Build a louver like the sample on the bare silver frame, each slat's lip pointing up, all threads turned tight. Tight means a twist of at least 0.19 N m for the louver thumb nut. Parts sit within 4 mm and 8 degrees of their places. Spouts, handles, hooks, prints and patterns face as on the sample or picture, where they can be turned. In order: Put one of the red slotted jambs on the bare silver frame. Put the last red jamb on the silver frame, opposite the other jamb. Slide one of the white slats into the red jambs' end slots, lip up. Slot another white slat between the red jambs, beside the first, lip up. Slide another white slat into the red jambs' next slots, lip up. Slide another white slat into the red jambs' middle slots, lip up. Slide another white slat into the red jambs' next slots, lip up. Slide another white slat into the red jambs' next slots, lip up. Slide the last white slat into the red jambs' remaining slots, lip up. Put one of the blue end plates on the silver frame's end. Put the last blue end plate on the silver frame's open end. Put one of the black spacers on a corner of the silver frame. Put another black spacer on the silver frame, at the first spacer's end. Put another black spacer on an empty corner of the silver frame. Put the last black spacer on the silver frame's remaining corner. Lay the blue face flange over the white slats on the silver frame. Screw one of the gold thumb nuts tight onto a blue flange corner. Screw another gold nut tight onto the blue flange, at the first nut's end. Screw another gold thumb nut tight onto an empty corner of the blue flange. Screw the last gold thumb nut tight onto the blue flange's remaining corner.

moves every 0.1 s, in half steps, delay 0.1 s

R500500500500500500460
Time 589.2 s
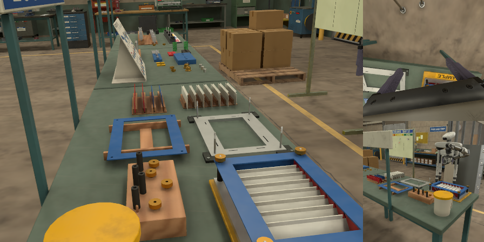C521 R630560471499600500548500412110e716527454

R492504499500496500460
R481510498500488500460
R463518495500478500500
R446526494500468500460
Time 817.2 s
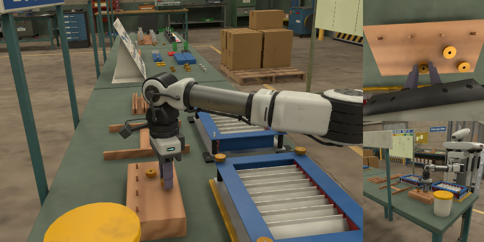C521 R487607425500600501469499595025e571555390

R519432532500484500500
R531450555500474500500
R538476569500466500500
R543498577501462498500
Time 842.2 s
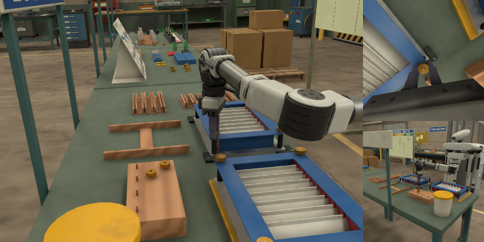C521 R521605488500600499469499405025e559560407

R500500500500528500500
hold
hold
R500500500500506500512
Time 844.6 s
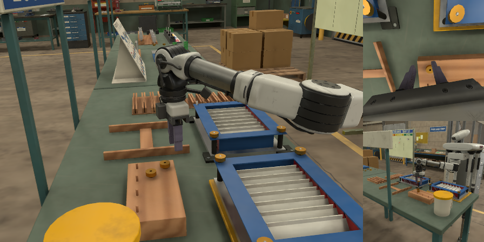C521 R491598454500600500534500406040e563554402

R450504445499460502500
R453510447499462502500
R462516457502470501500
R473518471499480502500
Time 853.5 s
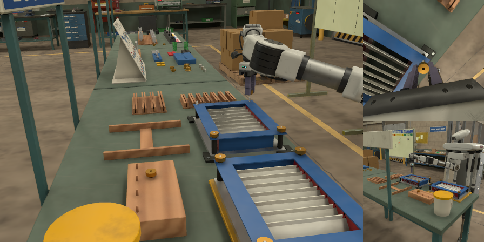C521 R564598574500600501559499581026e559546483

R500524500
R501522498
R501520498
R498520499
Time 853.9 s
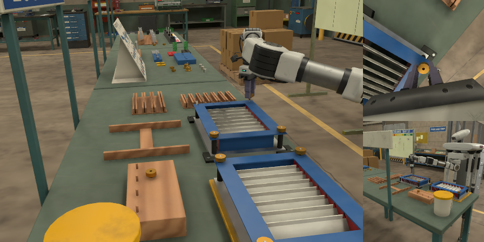C521 R565602574500600501559499581026e558548483

R497512501
R500506500
R500502500
hold
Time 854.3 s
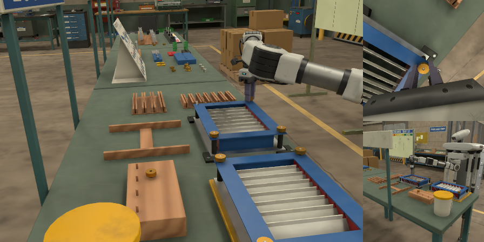C521 R564604574500600501559500581026e558549483

hold
R500502500500544500500
R500502500500590500500
R500502500500614500500
R500502500498616499500
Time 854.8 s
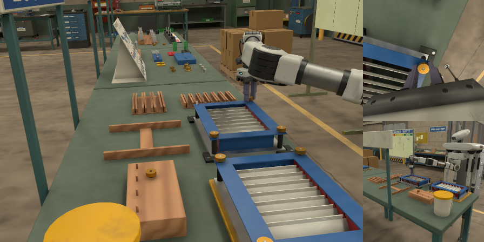C521 R564604574500600501585500553026e558550483

R500502500498616499500
R500502500500616500500
R500502500500614500500
R500502500498614499500
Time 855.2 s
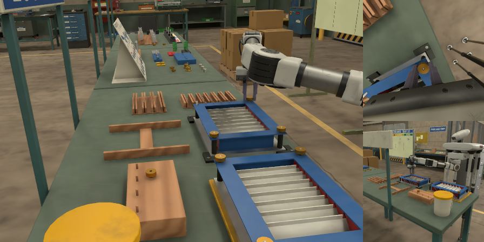C521 R564604574500600501597500476026e557552484

R500502500498614499500
R500502500498616499500e499518506
R500502500498614499500
R500500500498614499500
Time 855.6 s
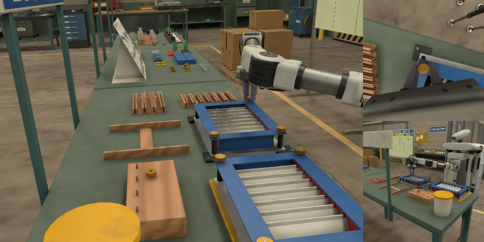C521 R564604574500600500550500413026e557555484

R500500500498614499500
R500500500498614499500
R500500500498614499500
R500500500498614499500
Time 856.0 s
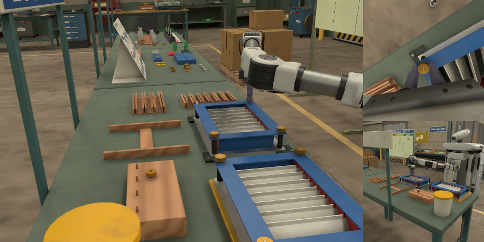C521 R564604574500600500474500404026e557556484

R500500500498614499500
R500500500498614499500
R500500500497614501500
R500500500499608502510
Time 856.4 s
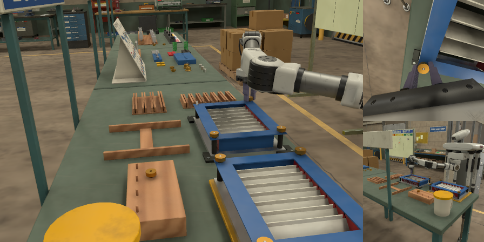C521 R564604574500600500413500451026e557557485

R500500500500576500508
R500500500500538500500
R500500500499512502500
hold
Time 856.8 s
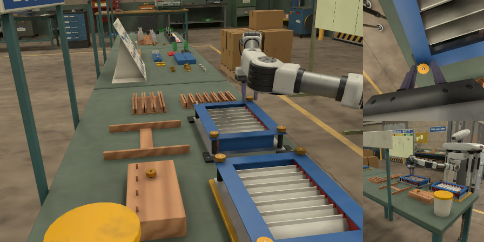C521 R564604574500600500400500495036e557558485

hold
hold
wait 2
R500500500500454500500
R500500500500408500500
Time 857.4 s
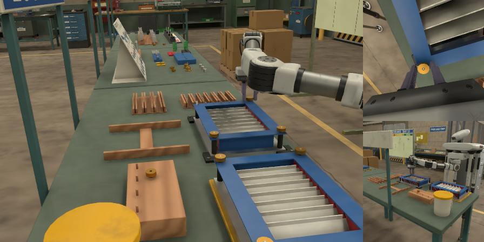C521 R564604574499600500400499495034e557558485

R500500500500382500500
R500500500500382500500e500502500
R500500500500380500500
R502500501500380500500
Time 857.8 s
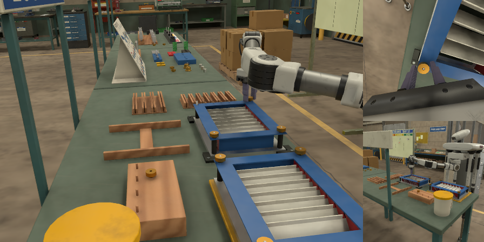C521 R564604574500600499428499431034e557557485

R500500500500380500500
R500500500500382500500
R500500500500382500500
R500500500499380502500
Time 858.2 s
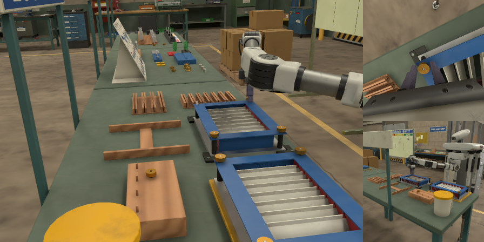C521 R564604574501600499503499400034e557556485

R500500500499380502500
R500500500502380501500
R500500500502380501500
R500500500500380500500e500496496
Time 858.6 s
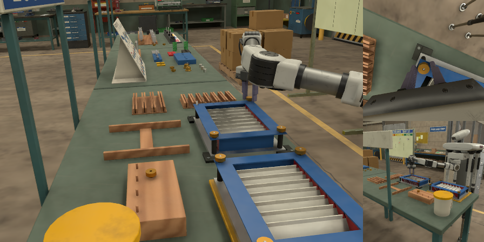C521 R565604574500600500576500435034e557554484

R500500500500382500500
R500500500500382500500
R500500500500380500500
R500500500500380500500
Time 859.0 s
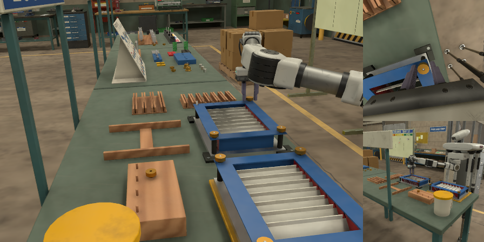C521 R565605574500600500599499512034e557552484

R500500500499380502500
R498500499499382502500
R500500500500382500500
R500500500500380500500
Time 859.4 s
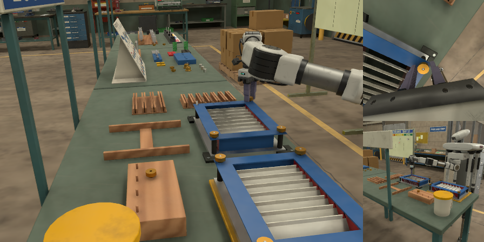C521 R565604574500600500558500582034e558549484

R500500500500380500500e502490501
R500500500499380502500
R500500500499382502500
R500500500500382500465
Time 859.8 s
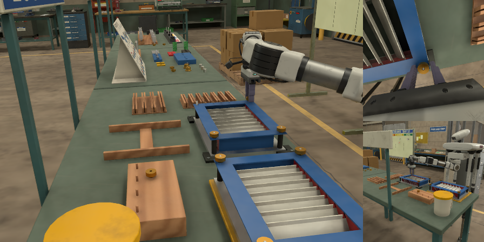C521 R564605574500600500478500598034e559547484

R498500499502380501500
R498500499500388500500
R500500500500426500500
R502500501500476500500
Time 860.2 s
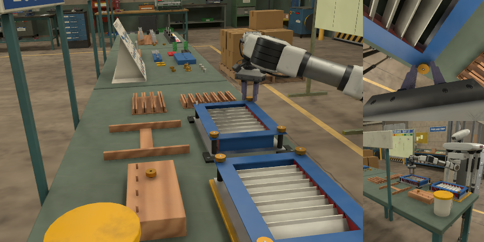C521 R564604574499600500414499551032e560543484

R500500500500540500500
R500500500500590500500
R502500501500614500500
R502500501500618500500
